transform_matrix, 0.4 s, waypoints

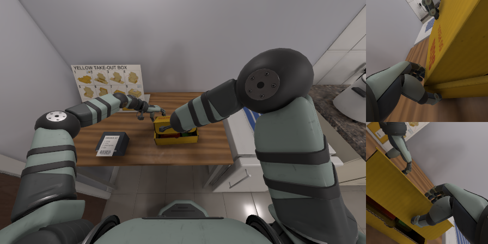R 514 13 140, 16 1 -99, 99 1 16, 58, tips 13 3 105, 17 73 105, 3 75 105, -10 72 102. L 605 145 61, -10 -16 -98, -57 82 -7, 54, tips 13 -6 104, 17 -73 105, 4 -73 105, -10 -73 102. Base. Head 0 52. Camera 129 2 633, 62 0 -78, 0 -100 0
right matrix: -0.008 0.987 0.161 0.514 1.000 0.006 0.009 0.013 0.008 0.162 -0.987 0.140; gripper: 0.058; thumb: 0.013 0.003 0.105; index: 0.017 0.073 0.105; middle: 0.003 0.075 0.105; ring: -0.010 0.072 0.102
left matrix: -0.815 -0.571 -0.102 0.605 -0.554 0.818 -0.156 0.145 0.172 -0.071 -0.983 0.061; gripper: 0.054; thumb: 0.013 -0.006 0.104; index: 0.017 -0.073 0.105; middle: 0.004 -0.073 0.105; ring: -0.010 -0.073 0.102
base: 0.000 0.000 0.000
head: -0.001 0.900

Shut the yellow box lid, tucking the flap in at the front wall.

right matrix: -0.009 0.977 0.214 0.520 1.000 0.005 0.017 0.013 0.015 0.214 -0.977 0.124; gripper: 0.052; thumb: 0.012 0.006 0.105; index: 0.017 0.071 0.105; middle: 0.003 0.073 0.106
left matrix: -0.812 -0.574 -0.102 0.606 -0.556 0.815 -0.160 0.145 0.175 -0.073 -0.982 0.061; gripper: 0.055; thumb: 0.013 -0.007 0.104; index: 0.018 -0.073 0.105; ring: -0.010 -0.074 0.102
base: 0.000 0.000 -0.001
head: -0.002 0.897
